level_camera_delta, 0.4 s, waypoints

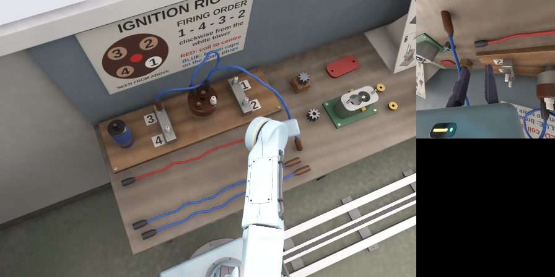R 189 819 323, 24 88 42, -93 32 -15, 29. Base. Camera 939, 2 94 35, 100 -2 0

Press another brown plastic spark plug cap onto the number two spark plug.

R578546471493495494500
